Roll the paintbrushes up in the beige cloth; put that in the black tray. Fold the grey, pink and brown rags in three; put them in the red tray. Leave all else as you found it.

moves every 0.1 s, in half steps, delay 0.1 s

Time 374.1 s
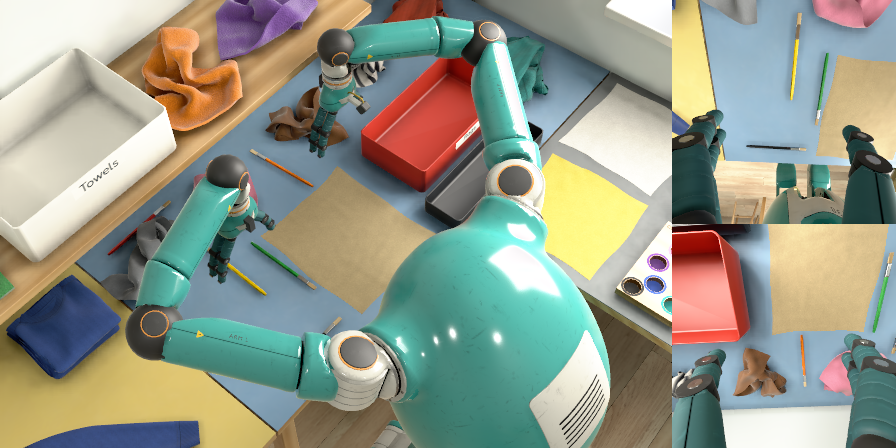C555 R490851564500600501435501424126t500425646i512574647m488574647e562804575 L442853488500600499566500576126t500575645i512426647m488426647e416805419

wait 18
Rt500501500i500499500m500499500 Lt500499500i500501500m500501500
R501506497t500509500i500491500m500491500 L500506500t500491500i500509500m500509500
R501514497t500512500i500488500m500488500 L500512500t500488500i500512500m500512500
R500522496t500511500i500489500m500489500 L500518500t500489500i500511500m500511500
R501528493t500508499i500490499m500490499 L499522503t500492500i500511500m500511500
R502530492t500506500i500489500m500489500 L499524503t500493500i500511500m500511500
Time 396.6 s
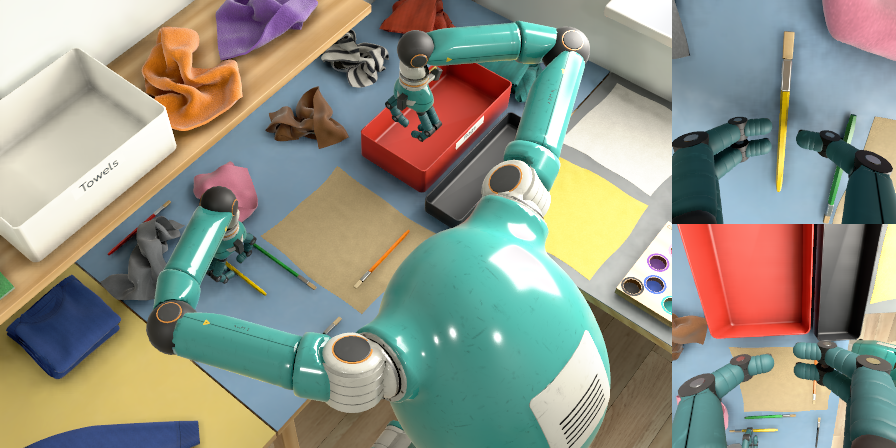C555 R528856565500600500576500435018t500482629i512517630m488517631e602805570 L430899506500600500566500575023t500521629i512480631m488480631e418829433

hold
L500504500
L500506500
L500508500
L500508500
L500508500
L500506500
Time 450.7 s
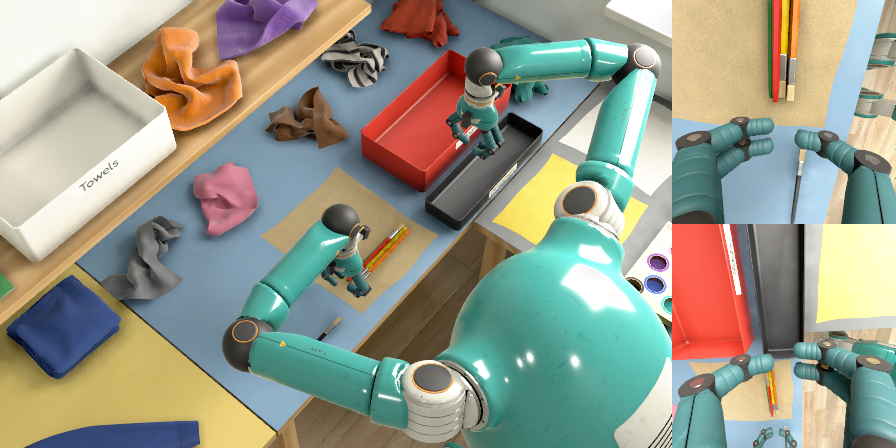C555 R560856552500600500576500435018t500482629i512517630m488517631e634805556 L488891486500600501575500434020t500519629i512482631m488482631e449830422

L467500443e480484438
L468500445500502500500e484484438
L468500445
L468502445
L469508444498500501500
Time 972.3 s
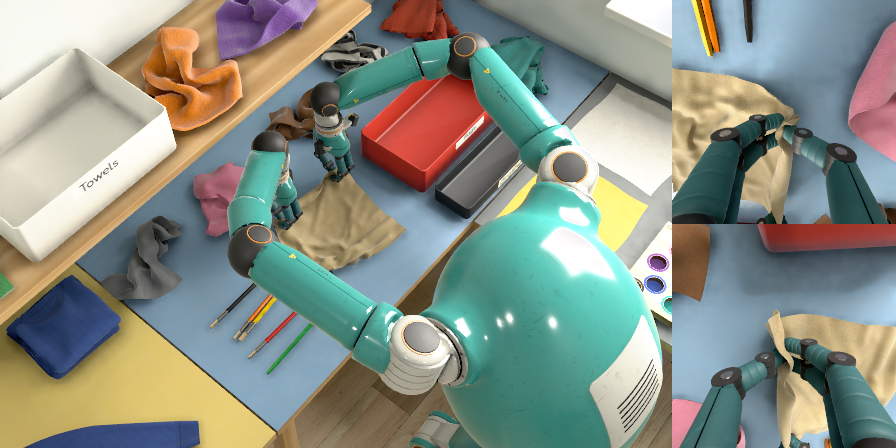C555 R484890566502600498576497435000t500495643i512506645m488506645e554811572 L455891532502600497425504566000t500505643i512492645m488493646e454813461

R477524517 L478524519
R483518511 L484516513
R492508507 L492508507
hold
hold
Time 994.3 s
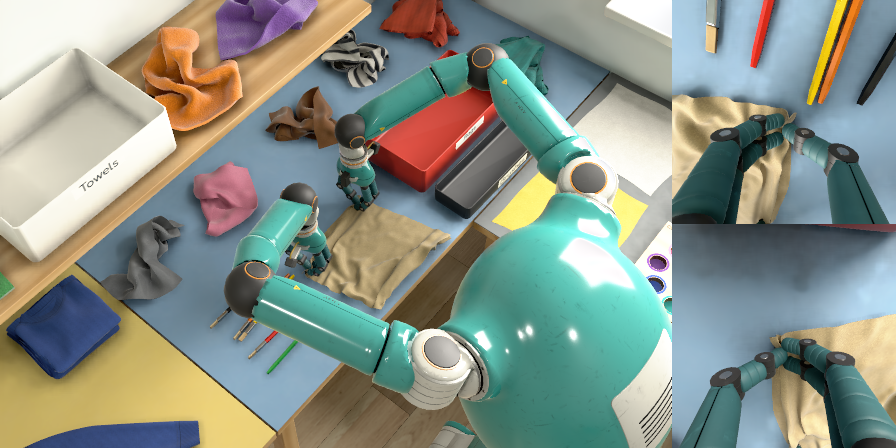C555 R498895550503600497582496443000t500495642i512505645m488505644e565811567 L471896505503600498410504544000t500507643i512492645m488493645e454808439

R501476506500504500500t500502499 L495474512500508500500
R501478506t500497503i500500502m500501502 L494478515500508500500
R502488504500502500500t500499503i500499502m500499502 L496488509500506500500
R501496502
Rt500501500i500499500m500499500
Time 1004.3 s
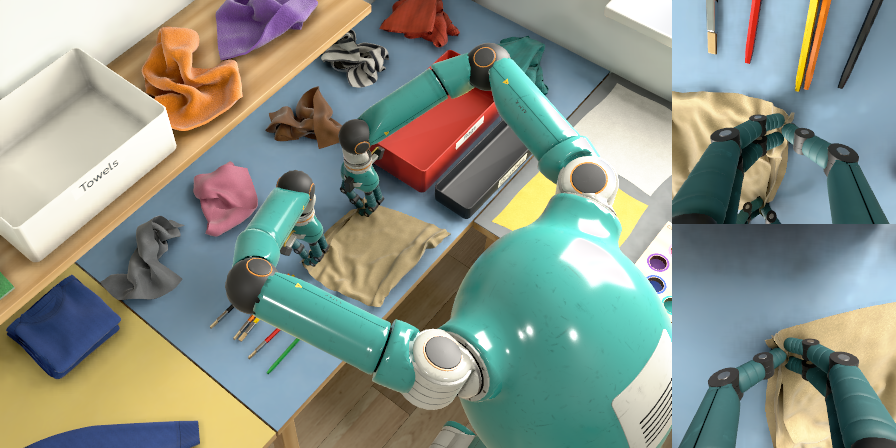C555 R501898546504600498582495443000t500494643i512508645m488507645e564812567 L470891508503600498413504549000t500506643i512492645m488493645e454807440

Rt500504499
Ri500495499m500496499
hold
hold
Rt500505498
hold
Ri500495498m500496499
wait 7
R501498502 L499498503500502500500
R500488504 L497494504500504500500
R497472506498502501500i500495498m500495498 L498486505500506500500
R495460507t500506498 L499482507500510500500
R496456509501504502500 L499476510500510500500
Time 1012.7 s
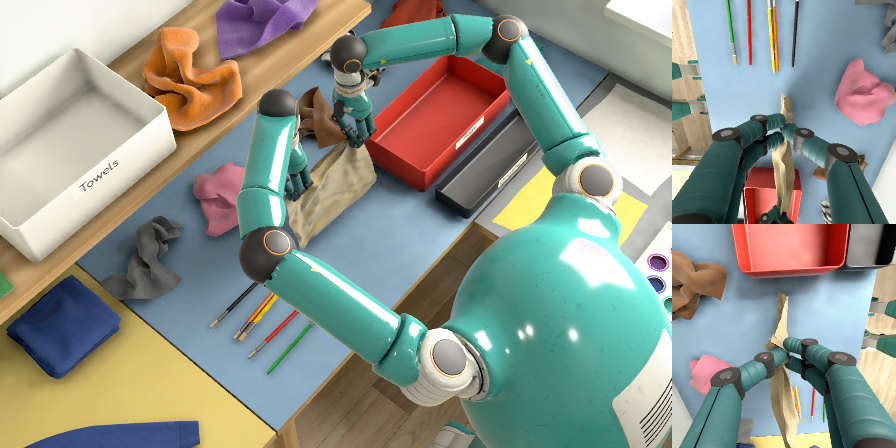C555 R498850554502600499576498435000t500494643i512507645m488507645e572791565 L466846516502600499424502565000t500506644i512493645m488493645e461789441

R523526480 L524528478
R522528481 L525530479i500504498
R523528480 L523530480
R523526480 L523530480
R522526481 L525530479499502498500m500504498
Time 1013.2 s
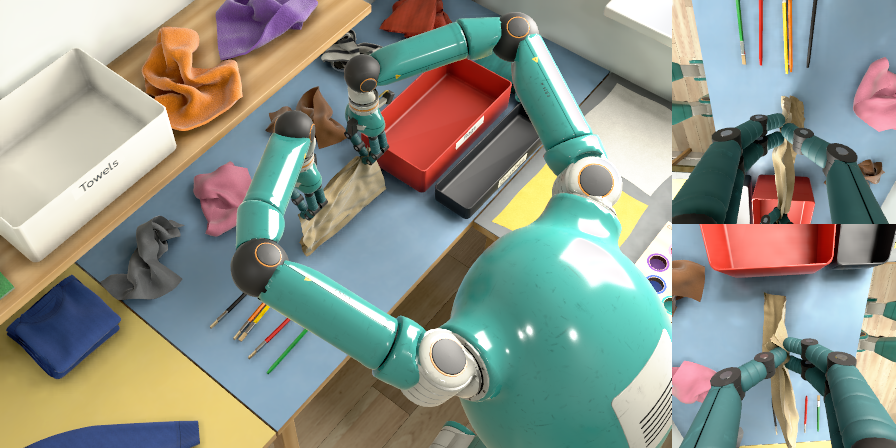C555 R505857549502600499576498435000t500494643i512507645m488507645e576792567 L473854510502600499424502565000t500506644i512493645m488493646e458790437

R522528481 L524530478
R522528481 L522530479
R522528481 L523530480i500504499
R523528480 L525530479
R523528480 L524530478e498498492
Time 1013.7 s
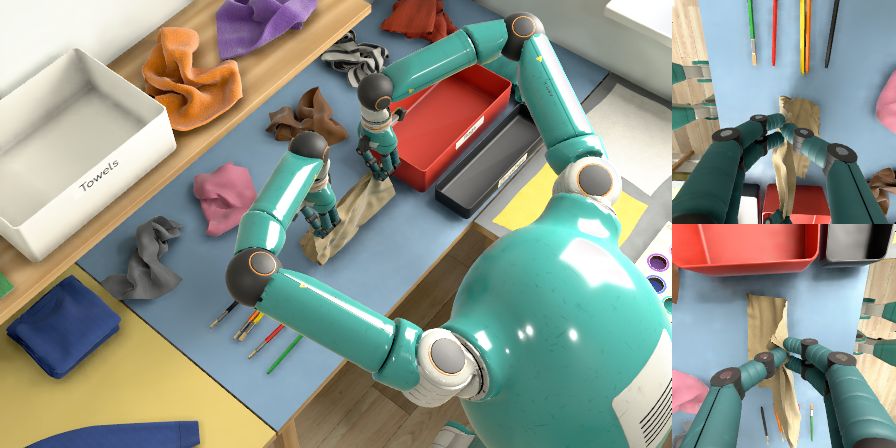C555 R511865544501600499576498435000t500494643i512507645m488507645e579795569 L479862504502600498425503566000t500506644i512493646m488493645e456793434

R523526483 L522530479e499498494
R523528483 L523528480e497502495
R522528481 L525530479e496506497
R522528481 L525530479e495512498
R523528480 L522530479e495514498
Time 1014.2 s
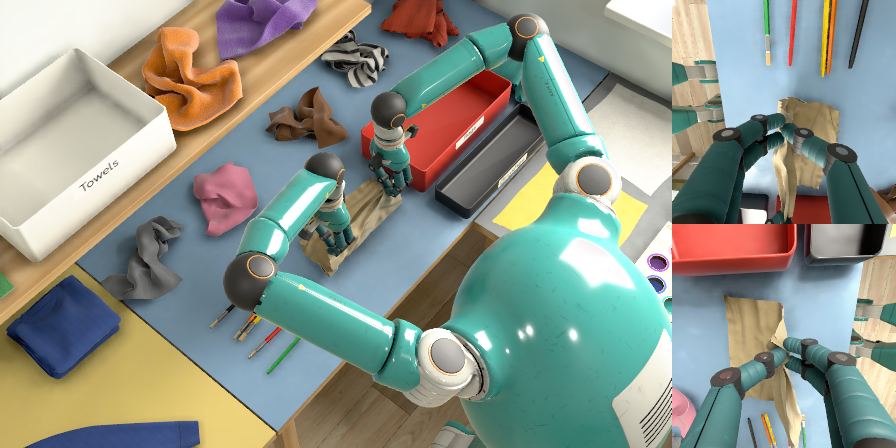C555 R517872539501600499576498435000t500494643i512507645m488507645e581796570 L486870498502600498425503566000t500506644i512493646m488494645e455793433

R523528480 L522530479e497508499
R522526481 L524530478
R523526483 L525530479
R522526481 L523530480
R523526480 L523530480
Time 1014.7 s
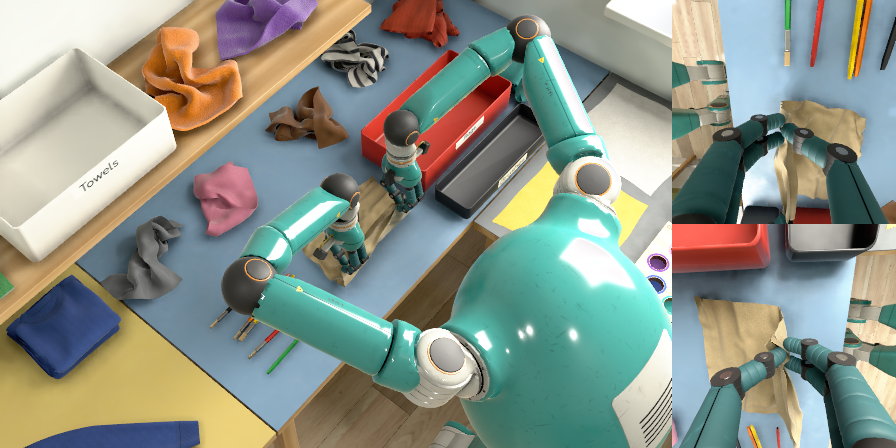C555 R523880533501600499576498435000t500494643i512507645m488507645e582799571 L492878493502600498425503566000t500506644i512493646m488494645e455796433

R523528480 L524530478
R522528481 L525530479
R522526481e495504498 L525530479
R523526480 L523530480
R523526480 L522530479
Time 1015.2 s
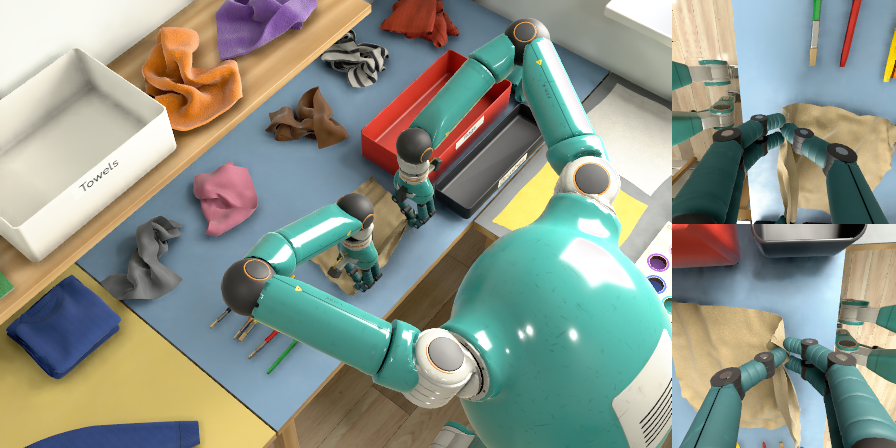C555 R529887528501600498576498435000t500494643i512507645m488507645e582801572 L499886487502600498425503566000t500506644i512493646m488494645e454799435

R523526480 L524530478
R522526481 L523530480
R517522486 L518524483
R513516491 L514518488
R508508493 L508508493
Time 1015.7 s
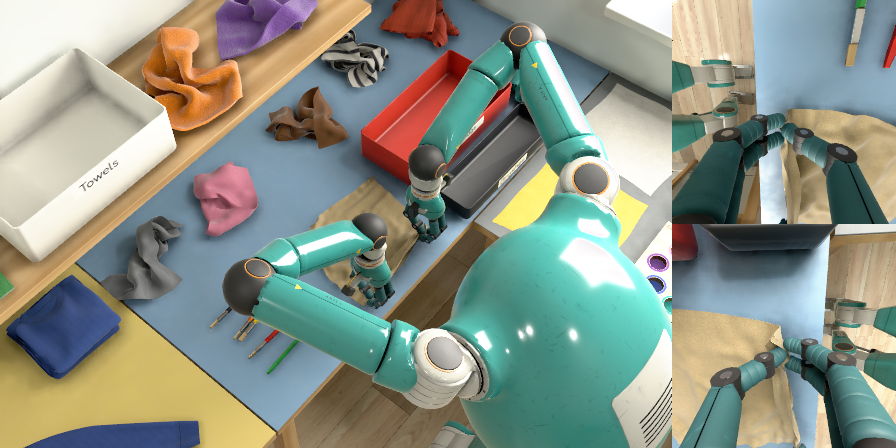C555 R534894523501600498576498435000t500494643i512507645m488507645e581804572 L505894482502600498425503566000t500506644i512493646m488494645e454803437

hold
hold
hold
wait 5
R498502501502502499500 L497504504501498502500
R498504501 L496510505502498504500m500504499e505496509
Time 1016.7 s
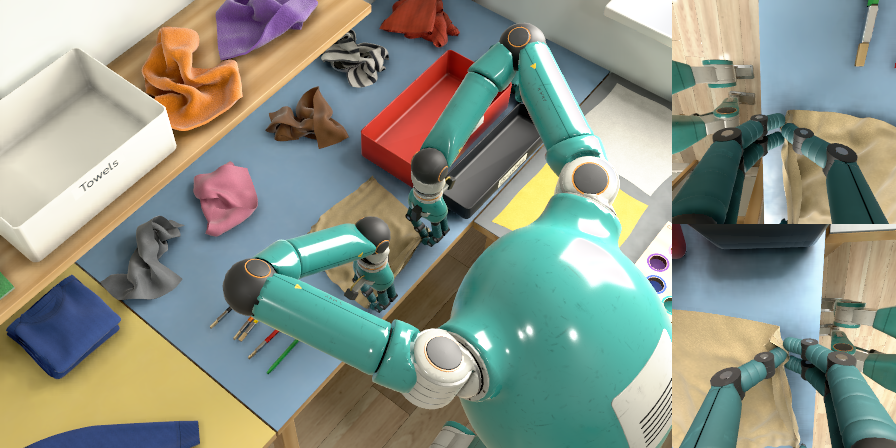C555 R535894523502600499576498435000t500494643i512507645m488507645e581805572 L505894482502600498424503565000t500506644i512493646m488494645e454803438

R498506501t500503499i500496499m500497499 L497512504t500498499i500502499m500502499e501498506
R500508500t500496501i500502501m500503501 L499508503t500504501i500497500m500497501
Rt500490502i500507501m500507501 Lt500509502i500492501m500492501
R502504499t500491502 L502504499i500494501m500494501
R504502495t500490501i500509501m500509501 L503502496t500510501i500491501m500491501
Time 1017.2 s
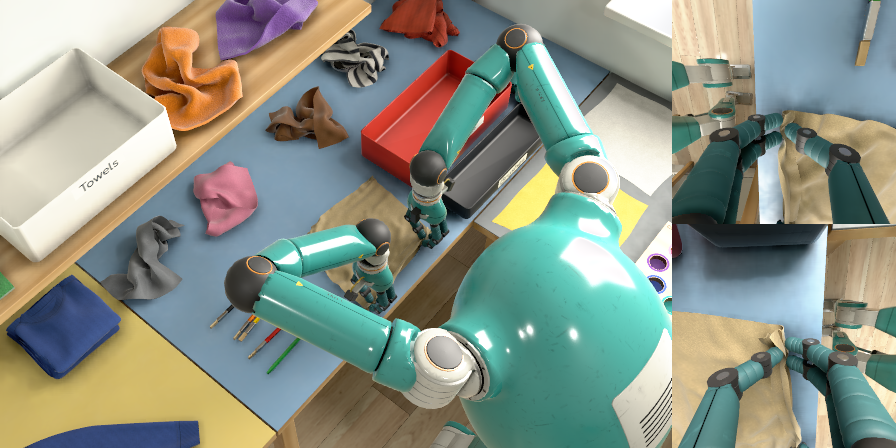C555 R535896523502600499575498434008t500487645i512512646m488512646e580805572 L505896482501600499424501565008t500513645i512488646m488488646e454804439

R508502493t500496500i500504500m500504500 L506502494t500504500i500496500m500496500
R510500490t500496500i500505500m500505500 L510500492t500505500i500495500m500495500
R514500488 L510500490
R516500487t500498500 L512500489m500497500
R517500486 L514500488
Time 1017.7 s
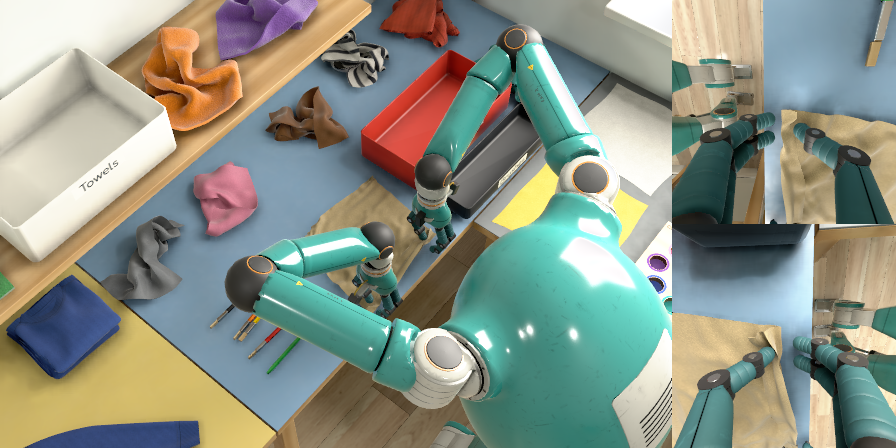C555 R538896520502600499575498434021t500481646i512519647m488519646e580806572 L507897480501600499424501565021t500520646i512482647m488482647e455804439

R517500486 L514500488
R517498486t500499500i500501500m500501500 L514498488t500501500i500498500m500499500
R514490488 L511492492
R510480490t500498500i500502500m500502500 L508482493t500502500i500498500m500498500
R504466495 L505464497
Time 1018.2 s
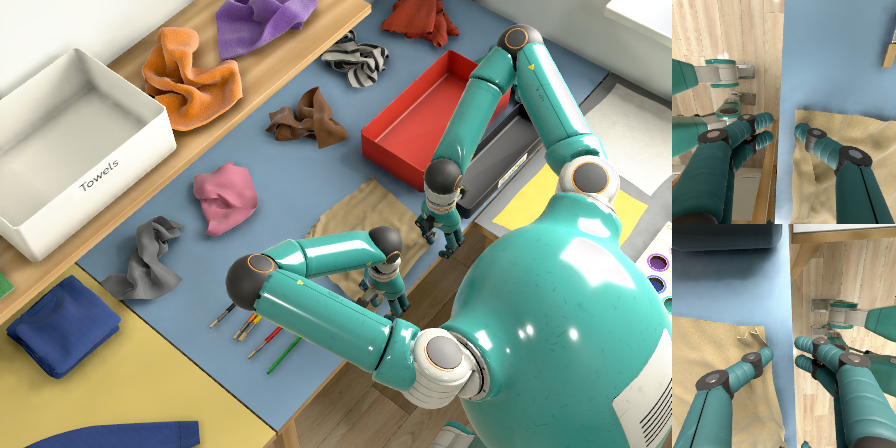C555 R542894517501600499575498434024t500479645i512520647m488520646e580805572 L510895477501600499424501565024t500521646i512480647m488480647e455803440

R496452505e513464495 L497450504e507462485
R481444515 L486444512
R473446522 L479446516
R479466516 L484466513
R492488507 L494490506
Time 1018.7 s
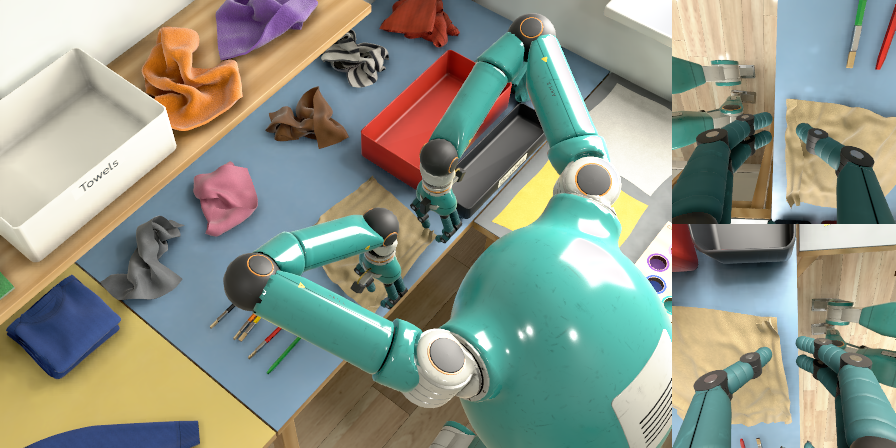C555 R538881520502600499575498434026t500478645i512521647m488521646e585797571 L507882480501600499424501565026t500522646i512479647m488479647e455795434

L498500501
hold
R500500500 L497500499t500504500i500496500m500496500
R497496506 L485500494i500495500
R493488513 L473502488i500496500
R491480521 L454502479501498502500t500510500i500490500m500490500
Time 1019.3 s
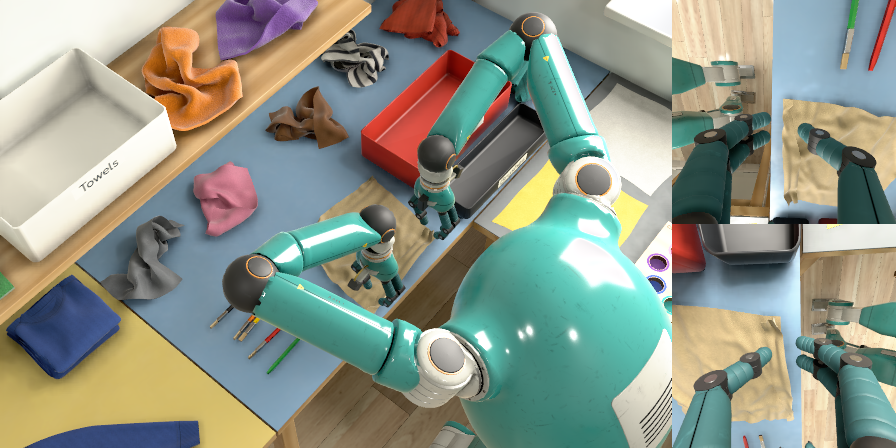C555 R537881521502600499575498434026t500478645i512521647m488521646e586797571 L505882479501600499424501565032t500525646i512476647m488476647e454795431

R488476527 L442500473t500504500i500497500m500496500
R486472528501500502500 L436500471t500510500i500490500m500490500e484502429
R486472528 L435500472t500503500i500497500m500497500e488498429
R488472527 L435500472500498500500t500510500i500489500m500489500
R486474528 L437500473t500503500i500497500m500497500
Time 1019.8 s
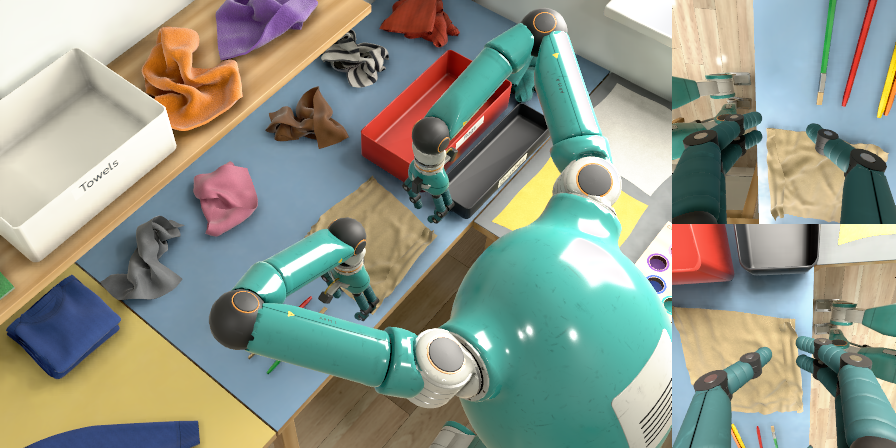C555 R534874528501600499575499434026t500478645i512521647m488521646e591794572 L489882472501600500424501565051t500535646i512467647m488467647e450796412

R486472528 L436500471501498502500t500510500i500490500m500490500
R486472528 L435500472t500503500i500496500m500497500
R486472528e510486497 L435500472t500511500i500489500m500489500
R486474528 L437500473500498500500t500504500i500496500m500496500
R487478523 L449500478t500511500i500489500m500489500
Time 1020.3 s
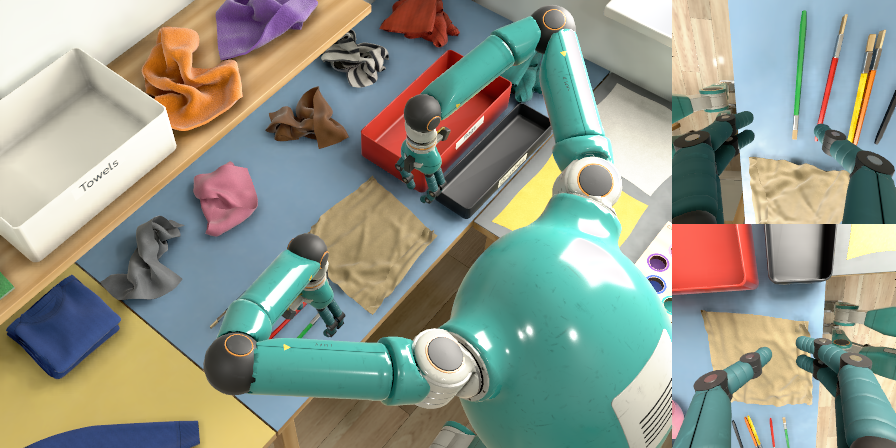C555 R530866536501600499575499434026t500478645i512521647m488521646e594792571 L472882464500600500423500563073t500546646i512455647m488456647e451798396

R493486515 L464500483t500516500i500484500m500484500
R496492509 L482500492t500522500i500477500m500477500
Lt500519500i500482500m500482500
Lt500511500i500487499m500487499
L500500500t500506499m500493499
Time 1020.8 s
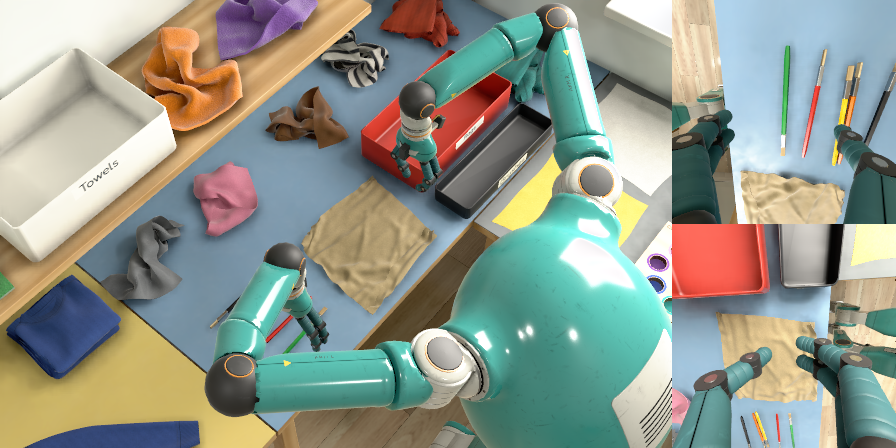C555 R529863539501600499575499434026t500478645i512521647m488521646e594791571 L466882461501600500422500563123t500571646i512431647m488431647e451799392

Lt500504499
Lt500502499i500499500m500499500
hold
hold
hold
hold
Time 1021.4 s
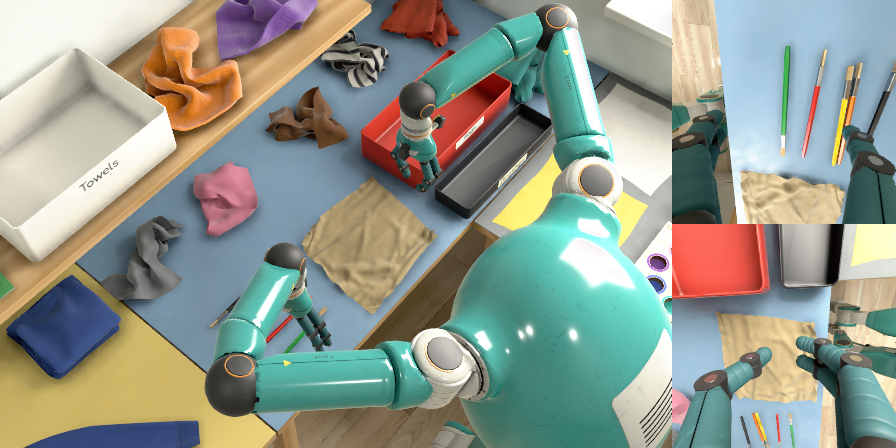C555 R529863539501600500575499434026t500478645i512521647m488521646e594791571 L466882461500600500422500563126t500575645i512426647m488426647e451799392

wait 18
R502502499t500503500i500497500m500498500 L501500511t500497500i500503500m500503500
R501504497t500505500i500495500m500490500 L504498520t500488500i500511500m500511500
R501504497t500505500i500495500 L507498533t500488500i500511500m500512500e497490536
R502504495t500505500i500495500m500495500 L509498541t500489500i500511500m500511500
R503506494t500505500i500495500m500497500 L511498544500502500500t500493500i500510500m500511500
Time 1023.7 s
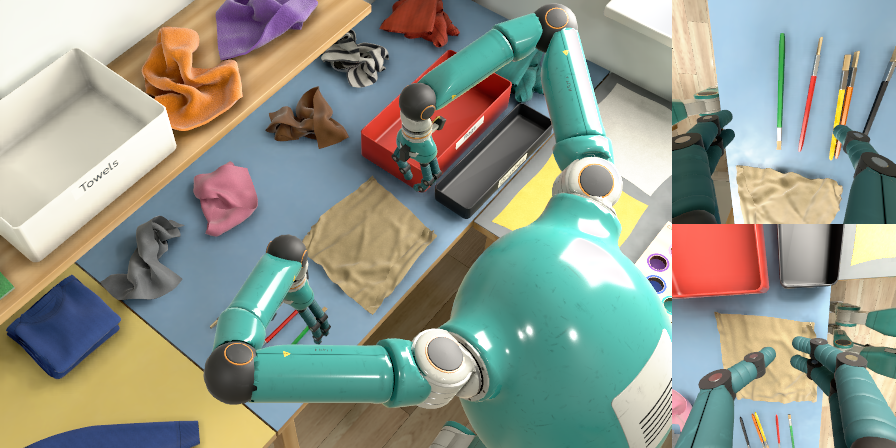C555 R529864538501600500575499434013t500484645i512515647m488513647e594792571 L467882469500600500422500563103t500561646i512440647m488440647e450798399

R503506494t500501500i500499500m500499500 L511498544t500495500i500511500m500511500
R503506494t500503499i500497499m500496499 L511500544t500496500i500510500m500511500
R502506495t500502500i500497500m500499500 L512498546t500494500i500511500m500511500
R502506495501498502500t500504499i500497499m500497499 L512498546t500493500i500511500m500511500
R502504495t500507497i500495498m500495498 L511498544501502502500t500492500i500511500m500511500
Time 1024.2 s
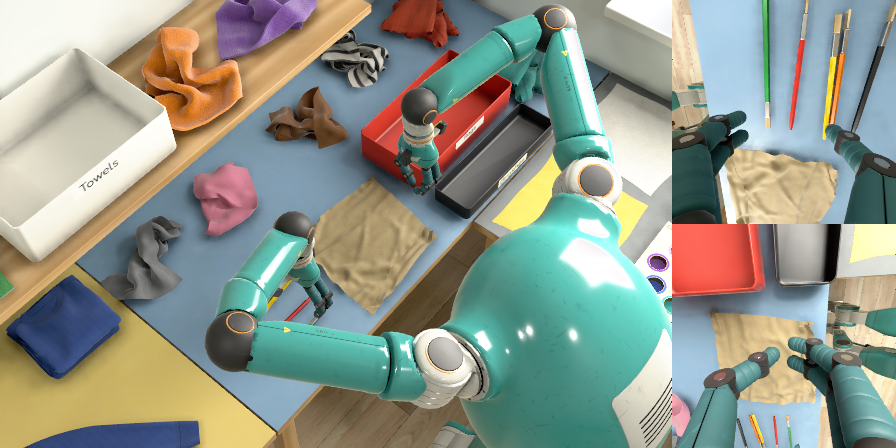C555 R530866537501600500576499435006t500488645i512511646m488510646e593792571 L470881480500600500423500564081t500553646i512454647m488455647e450798413

R503504496t500501500i500499500m500499500 L510498543t500491500i500511500m500511500
R502506495t500498501m500502501 L509498545t500491500i500512500m500512500
R503506494 L509498545t500491500i500512500m500512500
R503504494t500498501 L511498544500502500500t500492500i500513500m500513500
R502504495 L511498544t500489500i500513500m500513500e511498544
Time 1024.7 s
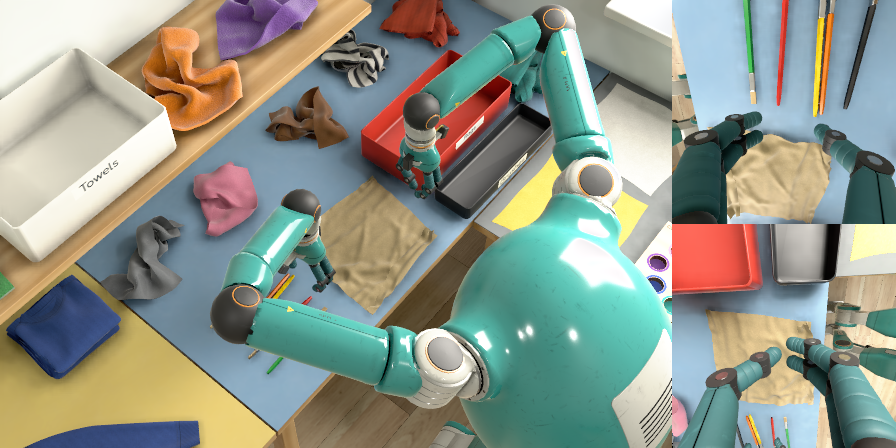C555 R530867535500600500576500435005t500488645i512511646m488510646e593792571 L472881492500600500424500565051t500540646i512472647m488473647e451799425

R502506495 L511500544t500488500i500513500m500513500e512496543
R502506495 L509500545t500488499i500513499m500513499
R502506495 L511500544t500487499i500507499m500507499
R502506495 L512502543t500487500i500506500m500505500
R502508495 L514504542t500488500i500503500m500502500
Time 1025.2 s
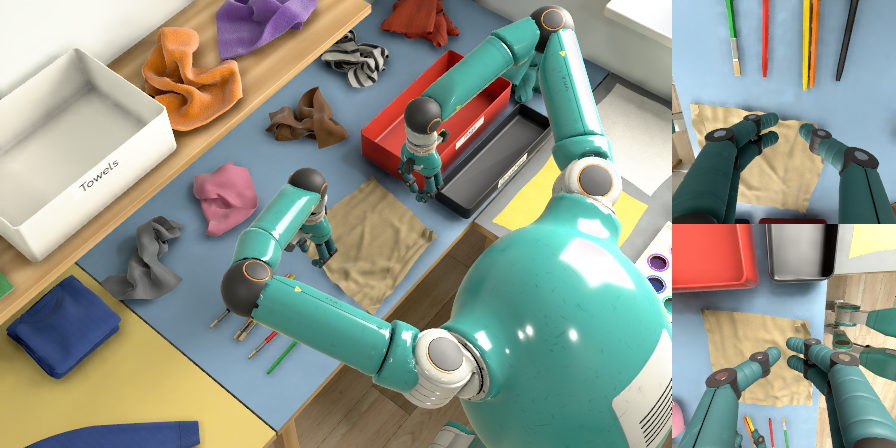C555 R531869534500600500576500435006t500488645i512511646m488510647e592793571 L475881504500600500424500565017t500521645i512487647m488487647e455799436

R499508494 L516506541t500499500i500502500
R499508494 L516508541t500497499i500505499m500504499
R499508494 L516508541t500499500i500501500m500501500
R499508494 L516508541t500495499i500503499m500503499
R499508494 L516508541t500493498i500504498m500504498
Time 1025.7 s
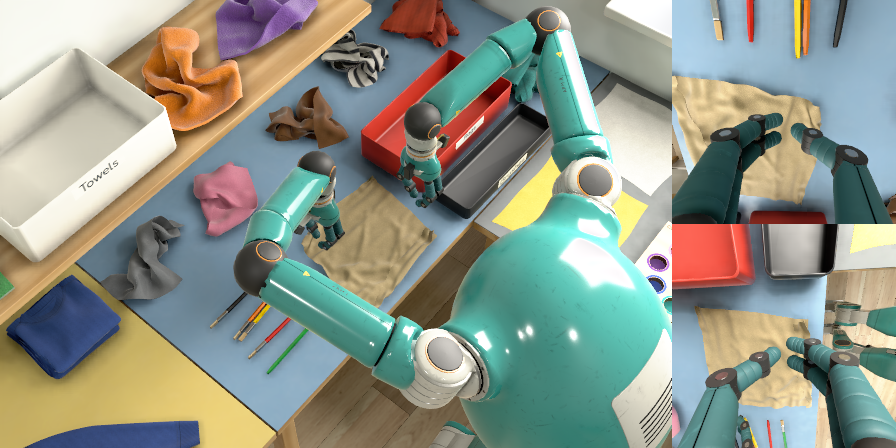C555 R531871532500600500576500435006t500488645i512511646m488511647e590794571 L479883516499600500424500565007t500515645i512491646m488490646e459802447

R497508495 L517508543t500501500i500499500m500499500
R497508495 L517508543t500499500i500500499m500501500
R499508494 L516508541t500500501i500496501m500497501
R499508494 L516508541t500499500i500499500m500499500
R499508494 L518508541t500497499i500502500m500502499
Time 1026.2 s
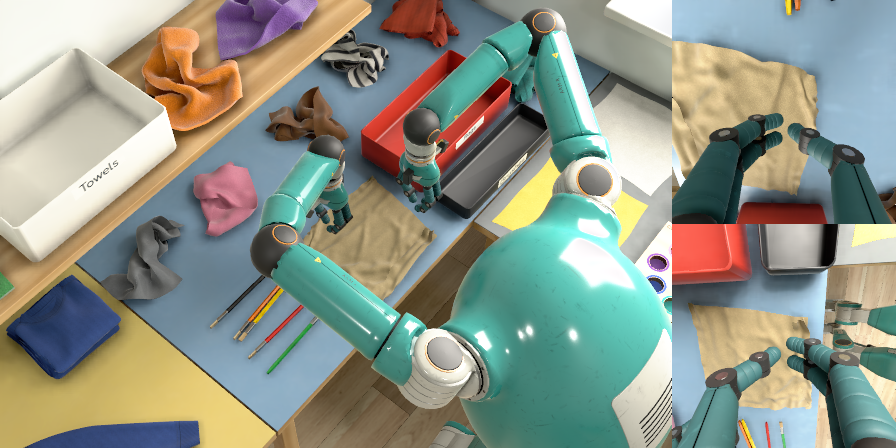C555 R530873530500600500576500435006t500488645i512511646m488511647e588795571 L484885527499600500424500565005t500512645i512490646m488491646e465806458

R499510494 L518510541t500494497i500505498m500505498
R499510494 L516510541t500495498
R499508494 L516508541t500502502i500497501m500496501
R500508496 L516506541m500495502
R500506496 L514506534500500500500i500495502
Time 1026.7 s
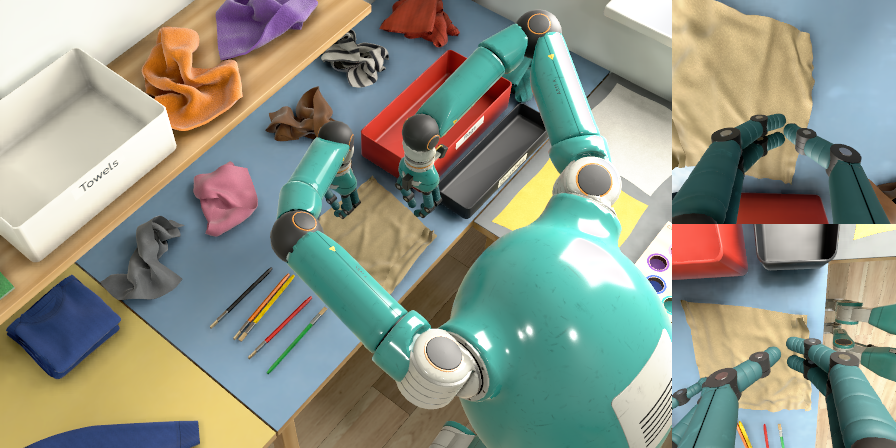C555 R530875529500600500576500435006t500488645i512511646m488511647e587796571 L488888538499600500424500565002t500510645i512491645m488491646e473811468

R498504496 L509506525
L504502511
hold
R500500500 L500500500
hold
hold
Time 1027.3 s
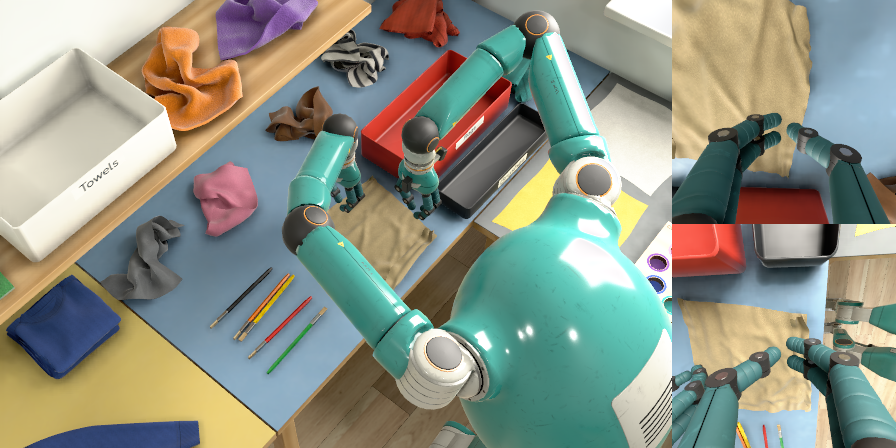C555 R529876528500600500576500435006t500488645i512511646m488511647e586796571 L489888542499600500424500565005t500512645i512489646m488490646e476812470

L500504500
L500510500
L500516500
L500520500500502500500
L500522500
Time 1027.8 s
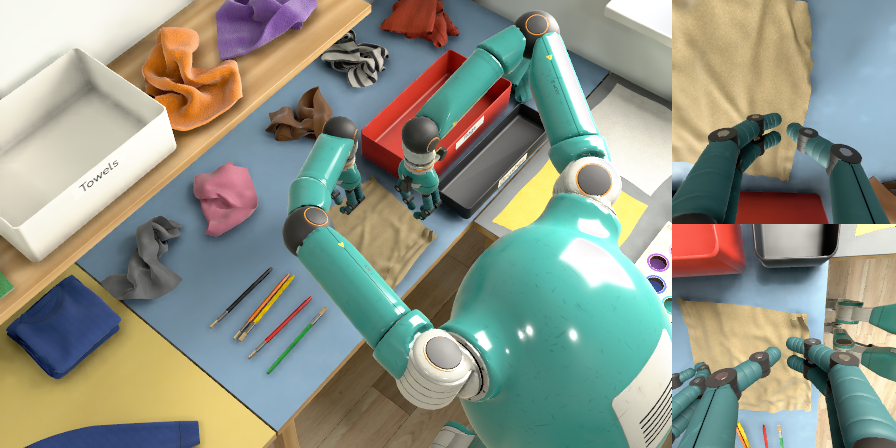C555 R529876528500600500576500435006t500488645i512511646m488511647e586796571 L489891542500600500424500565005t500512645i512489646m488490646e476814471

L500522500
L502518499
L502512499
L500506500
hold
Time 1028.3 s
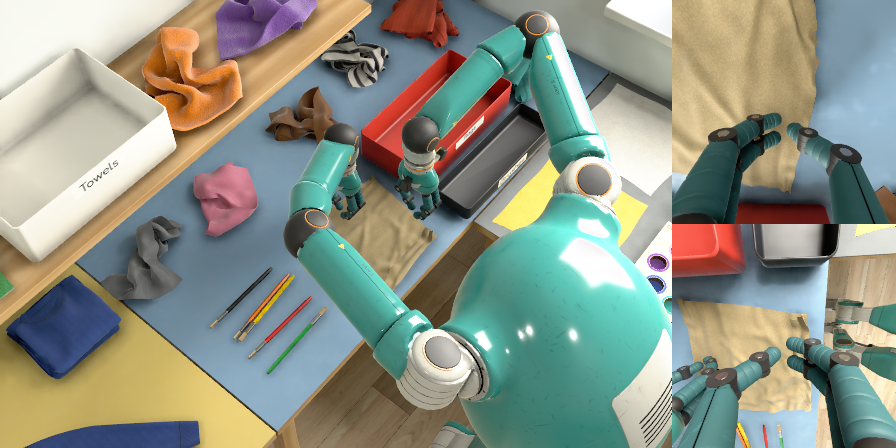C555 R529876528500600500576500435006t500488645i512511646m488511647e586796571 L490895542499600500425500566005t500512645i512489646m488490646e477817471

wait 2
L500500500
L500504500
L500506500
L500508500
L500508500
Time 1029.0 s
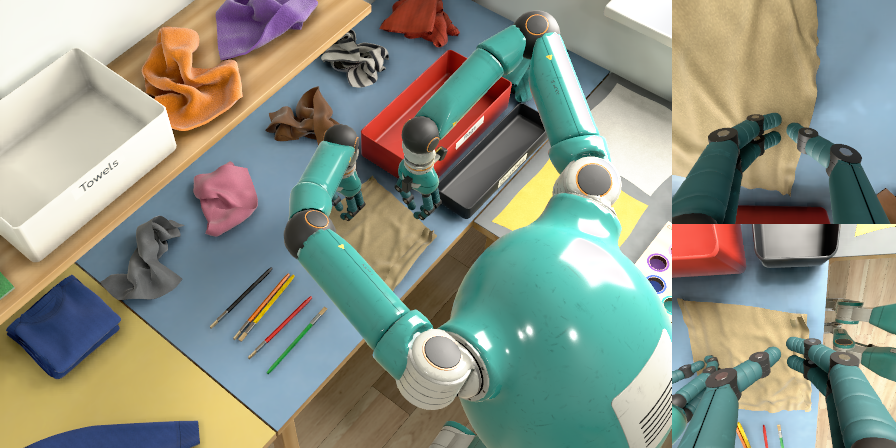C555 R529876528500600500576500435006t500488645i512511646m488511647e586796571 L490897542499600500425500566005t500512645i512489646m488490646e477817471

L500506500
L500506500
L500508500
L500508500
L500500500
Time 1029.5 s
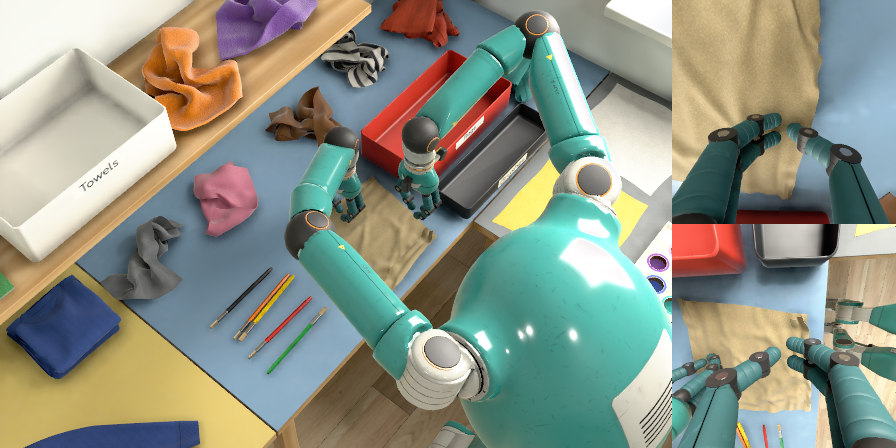C555 R530876528500600500576500435006t500488645i512511646m488511647e586796571 L490898542499600500425499566005t500512645i512489646m488490646e477818471

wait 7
L500502500
L500504500
hold
L495504503499500498500
L489504506m500499501
